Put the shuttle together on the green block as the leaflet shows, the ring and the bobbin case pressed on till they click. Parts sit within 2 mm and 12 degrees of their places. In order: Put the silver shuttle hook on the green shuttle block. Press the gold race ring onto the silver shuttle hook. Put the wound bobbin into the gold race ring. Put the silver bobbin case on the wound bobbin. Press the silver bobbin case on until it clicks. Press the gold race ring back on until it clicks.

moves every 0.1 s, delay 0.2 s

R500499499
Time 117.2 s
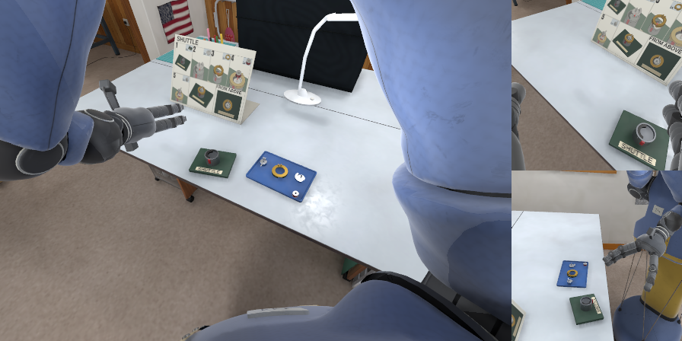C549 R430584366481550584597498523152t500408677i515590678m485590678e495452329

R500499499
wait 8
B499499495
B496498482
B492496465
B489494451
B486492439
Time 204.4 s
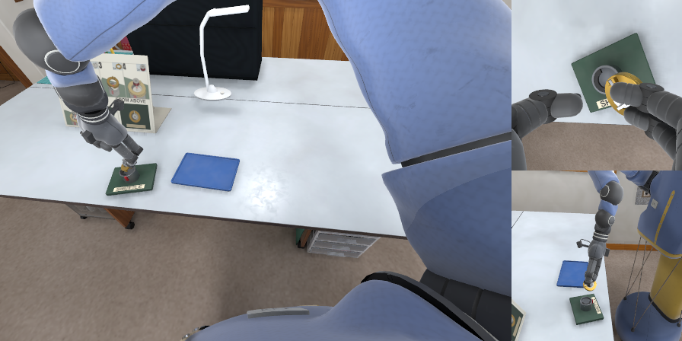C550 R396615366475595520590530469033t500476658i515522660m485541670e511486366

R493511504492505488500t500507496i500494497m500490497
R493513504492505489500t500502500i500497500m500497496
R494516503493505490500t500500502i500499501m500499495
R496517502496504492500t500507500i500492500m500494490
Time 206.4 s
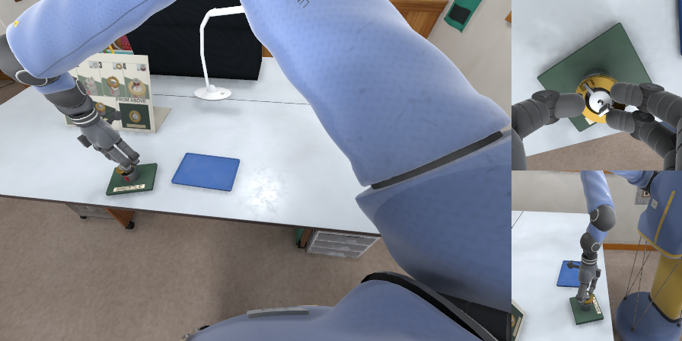C550 R393630369503600504589499455022t500477659i515522660m485521660e491498362

R500499499500500501500
R500500499500500503500e506501504
R500502499501500505500
R500502498502500507500
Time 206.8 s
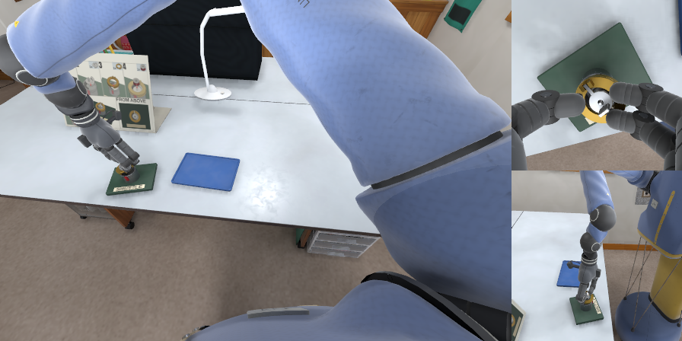C550 R393631369501600504589500455022t500477659i515521660m485521660e492498363

R500502499501500507500m500500499
R500501499501500506500
hold
R500500498500500502500
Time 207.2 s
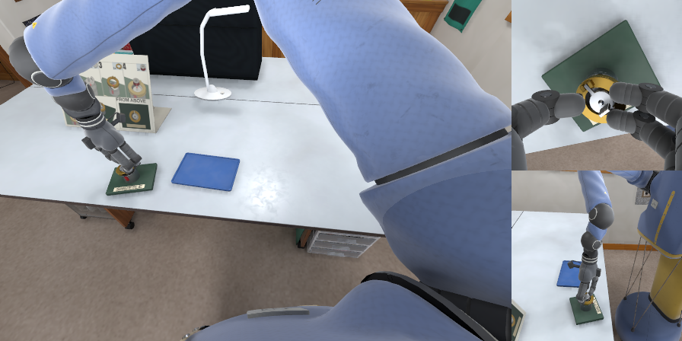C550 R392632369493600506589509455022t500477659i515521660m485522660e499499366

hold
hold
hold
R499499499
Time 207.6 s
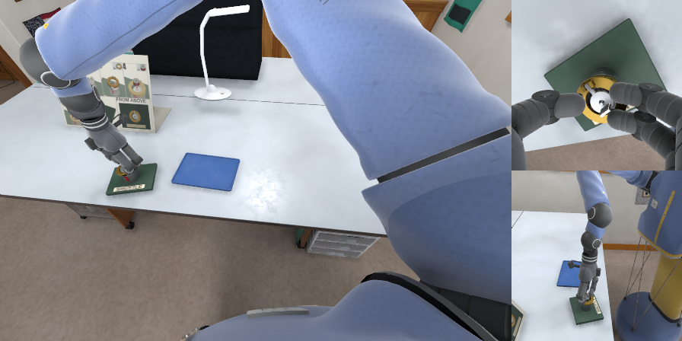C550 R392632369490599506589512455022t500477659i515521660m485522660e500499367

R499499500
R499500500m500498500
R500501500
R500501499
R500501499
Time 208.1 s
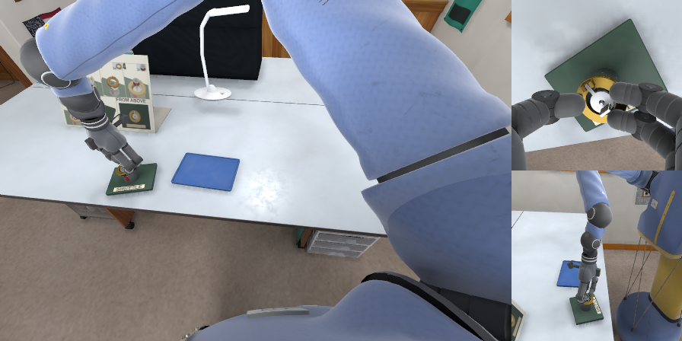C550 R392633369490599506589512455022t500477659i515521660m485522660e500500367

R500501499m500499499
R500502499
R499502499m500499499
R499502499
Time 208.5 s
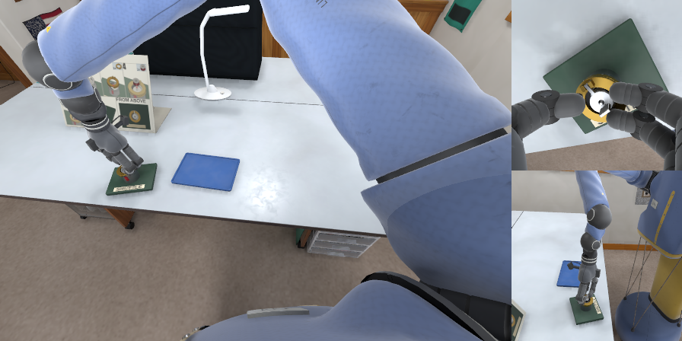C550 R392634369490599506589512455022t500477659i515521660m485521660e500501368

R500502500
R500499499
R500498500
hold
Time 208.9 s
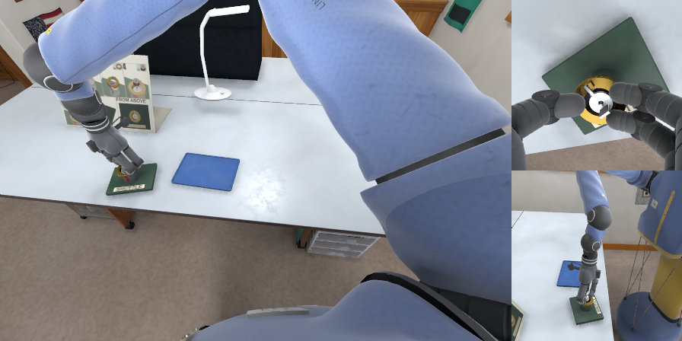C549 R392635369490599506589511455021t500477659i515521660m485521659e499501368

Rm500500499
Rm500500499
Ri500501500m500501500
hold
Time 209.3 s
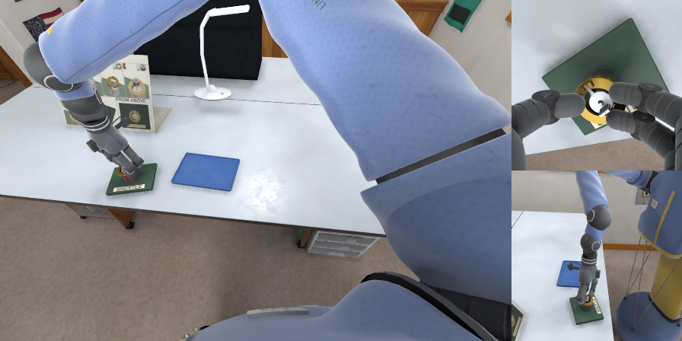C550 R392634369490599506589512455022t500477659i515521660m485521660e499501368

hold
hold
R500498498
R500499498m500499500
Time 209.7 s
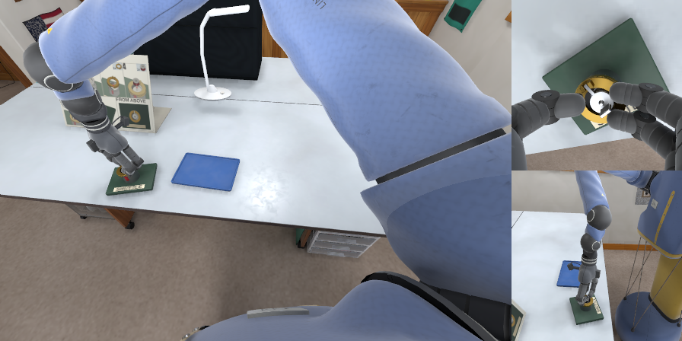C550 R392634369490599506589512455022t500477659i515521660m485522660e499501368

Ri500500501
R500501499
R500501499
R500502499
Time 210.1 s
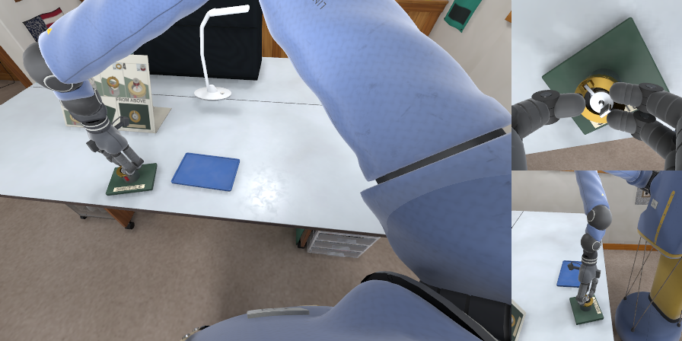C550 R392634369490599506589512455022t500477659i515522660m485521660e499501368

R500502499
R500499499
Rm500501501
hold
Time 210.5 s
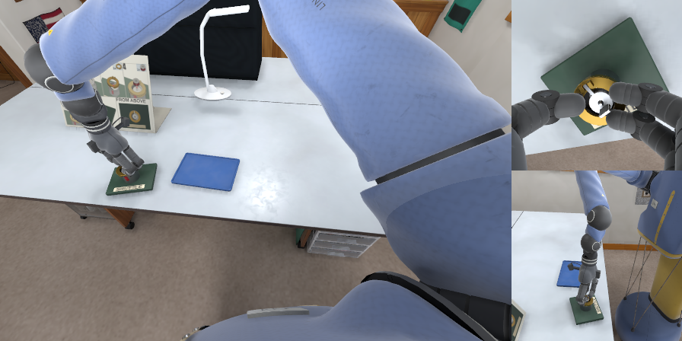C549 R392635369490599506589511455021t500477659i515521660m485521660e499501368

Ri500501500
hold
hold
hold
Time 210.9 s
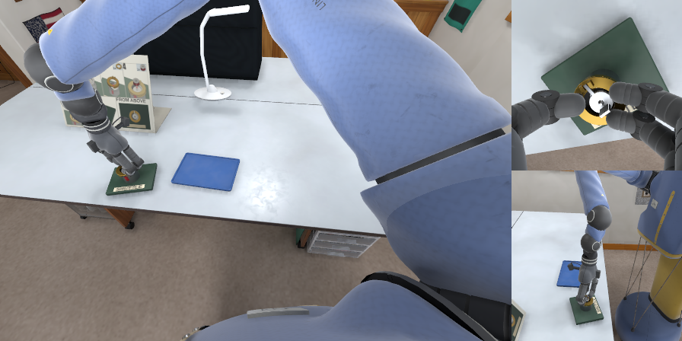C550 R392635369490599506589512455022t500477659i515521660m485521660e499501368

R500500499
hold
R501500499m500501501
Rm500502501
R501500499
R501500499
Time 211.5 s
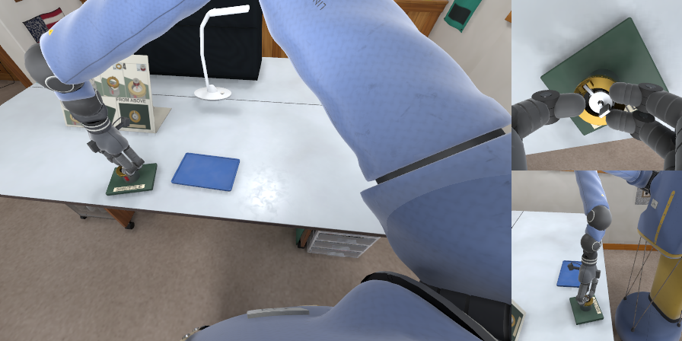C550 R392635369490599506589512455021t500477659i515521660m485520660e500501368

Ri500501501
R501500499m500503501
hold
hold
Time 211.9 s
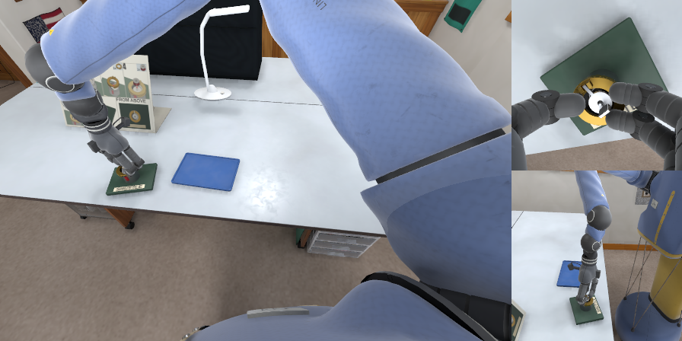C550 R392635369490599506588512455021t500477659i515521660m485520660e500501368

R501500499500500499500i500502501m500504501
R501500499499500497500
R500500500498500496500m500504502
R500500500497500495500
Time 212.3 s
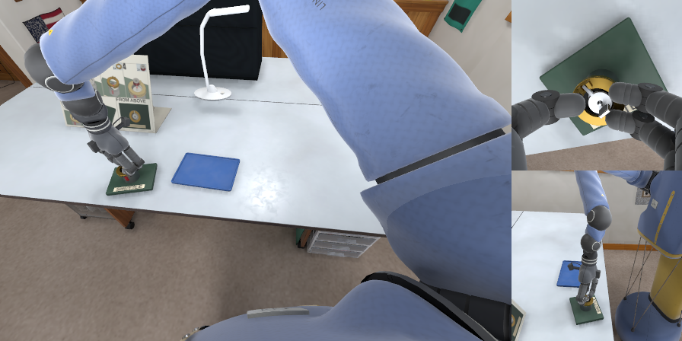C550 R392635369492600505589510455021t500477659i515521660m485520659e498501367

R500500500497500495500m500504502
R501500499498500495500m500504502
R501499499498500497500t500498500i500504501m500506501
R502500499499500498500
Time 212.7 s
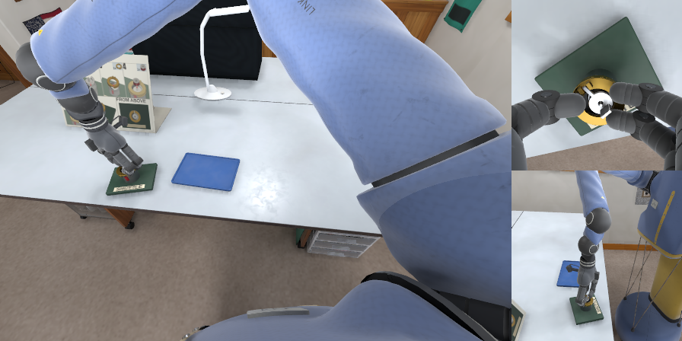C550 R392635369498600501589502455022t500477658i515522660m485521660e494502365

Rt500498500m500507501
R502499499t500498500m500507502
Rt500497500i500504501m500510502
R503499498t500497501m500510503
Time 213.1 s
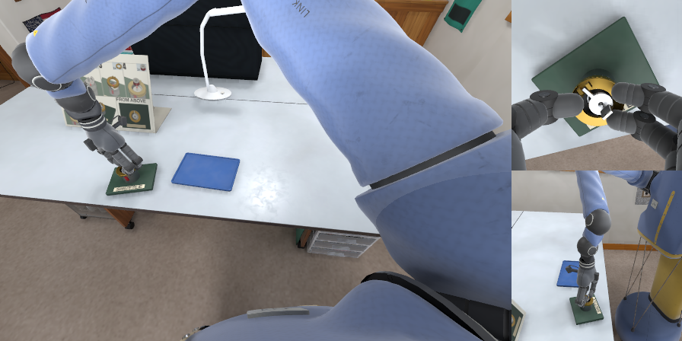C550 R392635369500600500589500455025t500475658i515524660m485521659e493502365

Ri500504501m500511503
hold
Rm500512503
Rm500513504
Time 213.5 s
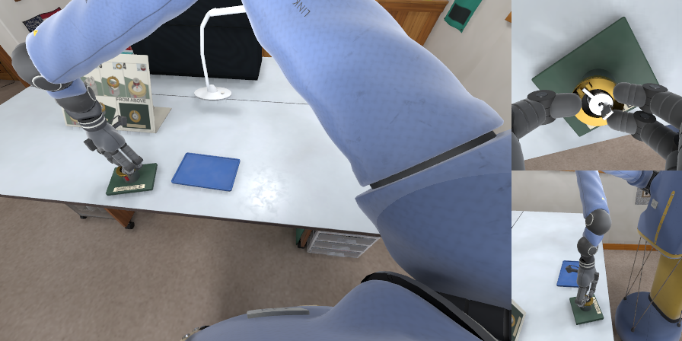C550 R393635368500600500589500454028t500473659i515526660m485522659e493502365

hold
Ri500502502m500514504
Rm500515504
Rt500500501
Rt500501500m500516504
R503500497500498500500
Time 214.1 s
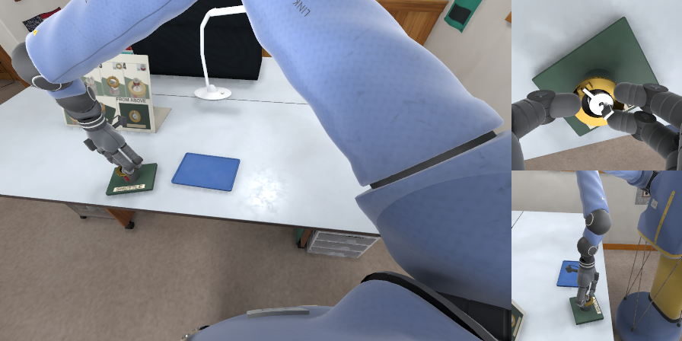C550 R393635369500600500589500454028t500473659i515526660m485522659e493502365

R503500497500496500500i500501501m500517504
R503501497500493500500m500517505
R503502496500491499500i500500501m500518505
R503502496500490499500
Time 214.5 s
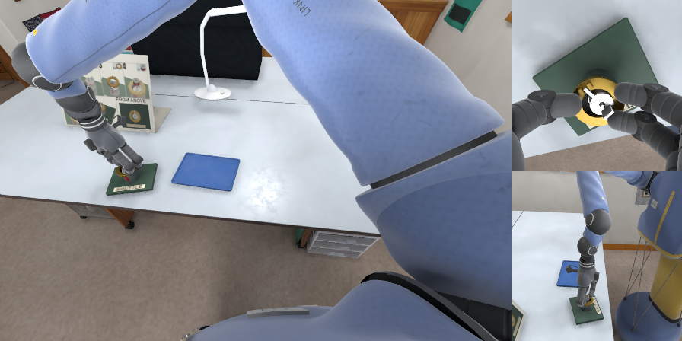C550 R392635368499600500591501459028t500474659i515526660m485522659e493502364

R503502495500490500500m500519505
R504502495500490500500m500520505
R505502495500491500500i500499501
R505501494499492500500i500499502m500521506
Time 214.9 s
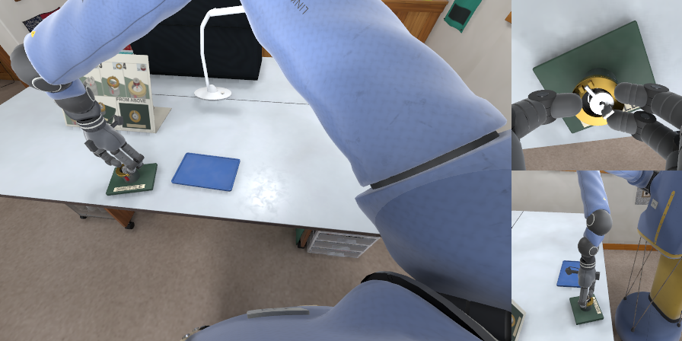C550 R392636368500600500596500472027t500474658i515526660m485522659e492500363

R505501494499494500500t500499500m500522506
R503501496500495500500m500513504
R501502498500496500500m500494498
Rt500502500i500501501m500497500
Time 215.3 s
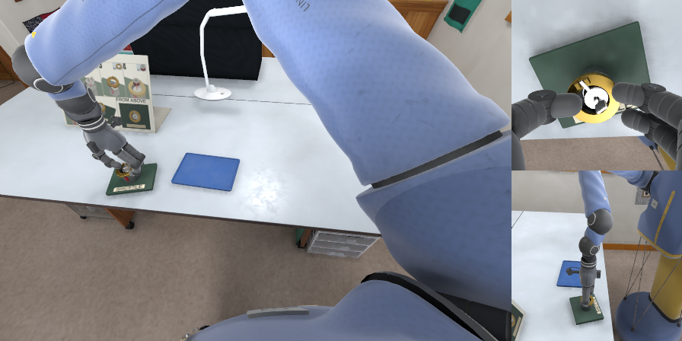C549 R393635367500600500598500480036t500473658i515523660m485541664e492499363

R500501499500499500500t500506498i500497499m500493499
Rt500511496i500494497m500492499
Rt500514493i500489495m500487496
Ri500490496m500489497
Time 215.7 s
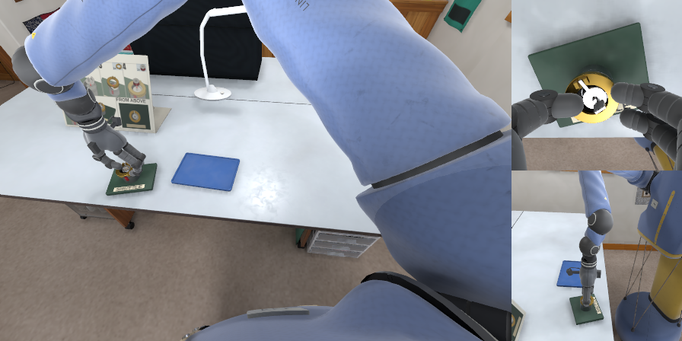C549 R393636367500600500598500483027t500477657i515521659m485533663e492499363

Rt500494502i500508503m500495498
Rt500492503m500494497
Rt500490505i500510504m500494497
Rt500493503i500506502
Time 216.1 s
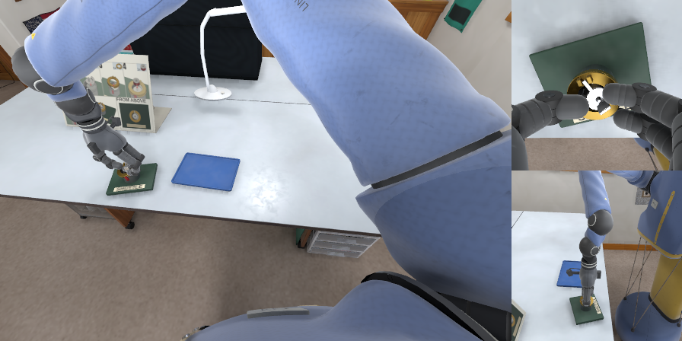C550 R393636367500600500598500483024t500477657i515519658m485527661e492499363

R499500499t500494503i500505503m500495498
Rt500495502i500506503
hold
Ri500507504m500495498
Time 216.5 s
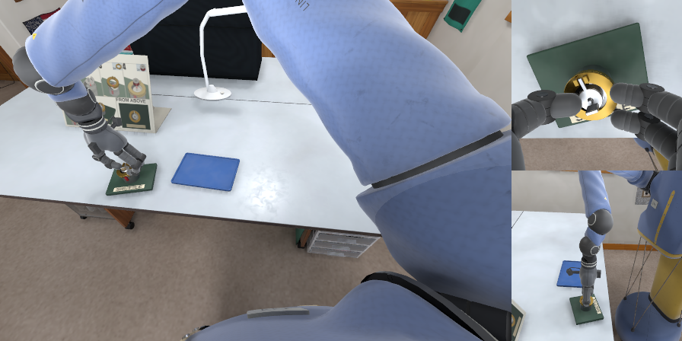C549 R393636367500600500598500482028t500473659i515522658m485526660e492499363

Rt500495502i500508504m500496498
R498500499t500485503i500518504m500505498
R497499499t500481504i500524507m500510502
R497498499t500479505i500525508m500512504
